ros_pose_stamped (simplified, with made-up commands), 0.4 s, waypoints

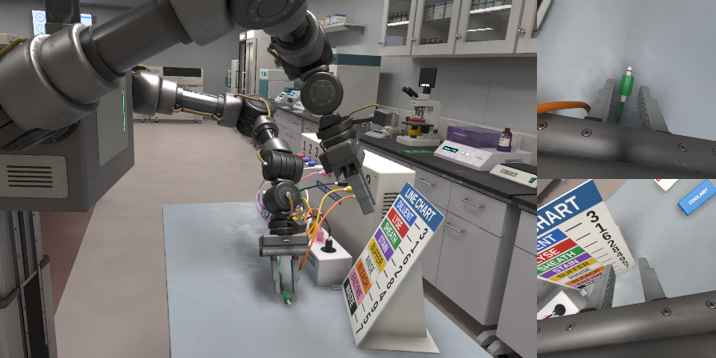R 614 -173 292, 44 -16 -88, -34 -94 0, 32. L 503 0 28, 5 -47 -88, -99 -11 0, 32. Base. Camera 374 -883 519, 8 96 -25, 100 -7 5
right_pose: {position: {x: 0.6142, y: -0.1733, z: 0.2918}, orientation: {x: 0.956, y: -0.165, z: 0.239, w: 0.044}}
right_gripper: {position: 0.0322}
left_pose: {position: {x: 0.5032, y: -0.0004, z: 0.0281}, orientation: {x: 0.724, y: -0.647, z: 0.181, w: 0.161}}
left_gripper: {position: 0.0323}
base: {forward: 0.0000, left: 0.0000, turn_left: 0.000}

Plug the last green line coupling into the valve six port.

right_pose: {position: {x: 0.6141, y: -0.1741, z: 0.2918}, orientation: {x: 0.956, y: -0.165, z: 0.240, w: 0.044}}
left_pose: {position: {x: 0.5034, y: -0.0070, z: 0.0167}, orientation: {x: 0.723, y: -0.647, z: 0.181, w: 0.161}}
base: {forward: 0.0003, left: 0.0000, turn_left: -0.001}
